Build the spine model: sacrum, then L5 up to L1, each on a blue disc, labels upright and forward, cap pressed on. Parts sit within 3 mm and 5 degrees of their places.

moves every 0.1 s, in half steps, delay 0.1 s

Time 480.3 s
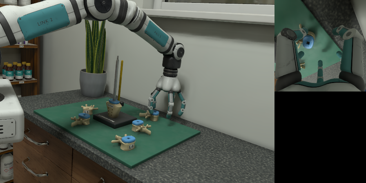C514 R538582509499600500568500427113t500436647i561480646m538552647r462552647l439480647e466485446

hold
hold
R501506497
R501516497501500497500
R501524497
R499528498
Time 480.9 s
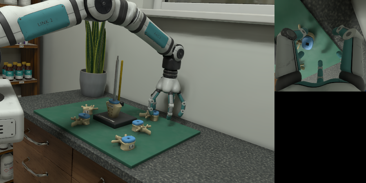C514 R539584509500600500568500427113t500436647i561480646m538552647r462552647l439480647e466486446

R499524498
R498512496
R498502496
hold
Rt500502500i498501500m499499500r501499500l501500500
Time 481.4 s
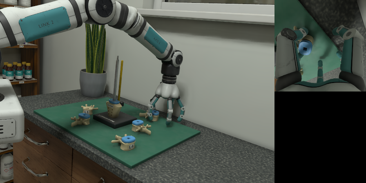C514 R539589509501600500568500427113t500436647i561480646m538552647r462552647l439480647e467488447

Rt500505500i495502500m497496500r503496500l505501500
Rt500508500i492503500m495494500r505493500l508502500
Rt500510500i490503500m494492500r506491500l510503500
Rt500510500i489503500m493491500r507491500l511504500
Rt500510500i489503500m493491500r507491500l511504500
Rt500497500i489504500m493490500r507491500l499499500
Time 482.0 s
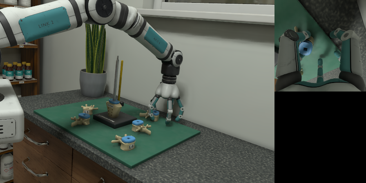C514 R539589509501600500568500427092t500446647i550484647m532544647r468543647l447484647e467488447

Rt500496499i490504500m493490500r507491500
Rt500505499i498501499m499498499r501498499l505499499
Rt500510499i499500499m499499499r501498499l510501499
Rt500509499r500500499l510502499
Ri498500499m499498499r501498499l510500499
